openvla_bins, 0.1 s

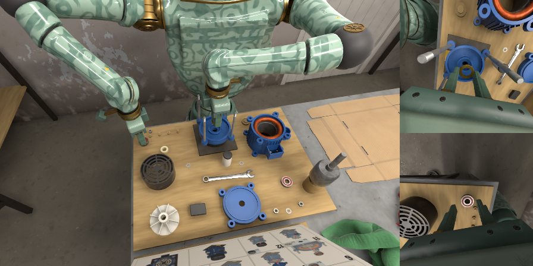R -208 10 742, 2 58 81, -44 -72 53, 46. L 53 -47 698, 3 59 81, 19 79 -58, 33. Base. Camera 1483, -2 -59 -81

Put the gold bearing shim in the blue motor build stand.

128 128 128 128 128 128 107 127 130 131 128 128 128 64 128 128 128
